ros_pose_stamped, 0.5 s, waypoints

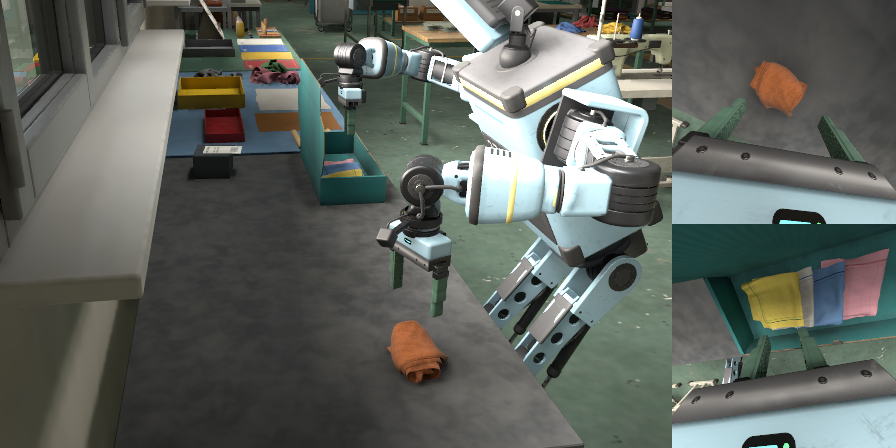R 407 -423 177, 1 11 -99, -1 -99 -11, 40. L 471 476 134, 0 1 -100, 35 -94 -1, 102. Base. Camera 801 1470 710, -17 -90 -40, -98 18 2
right_pose: {position: {x: 0.4072, y: -0.4226, z: 0.1766}, orientation: {x: -0.999, y: 0.004, z: -0.004, w: 0.053}}
right_gripper: {position: 0.0397}
left_pose: {position: {x: 0.4706, y: 0.4763, z: 0.1342}, orientation: {x: -0.984, y: -0.180, z: -0.001, w: 0.004}}
left_gripper: {position: 0.1022}
base: {forward: 0.0000, left: 0.0000, turn_left: 0.000}

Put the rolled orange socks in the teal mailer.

right_pose: {position: {x: 0.4073, y: -0.4224, z: 0.1764}, orientation: {x: -0.999, y: 0.004, z: -0.004, w: 0.053}}
right_gripper: {position: 0.0402}
left_pose: {position: {x: 0.4676, y: 0.4787, z: 0.1216}, orientation: {x: -0.929, y: -0.371, z: 0.000, w: 0.004}}
left_gripper: {position: 0.1035}
base: {forward: 0.0000, left: 0.0002, turn_left: 0.000}
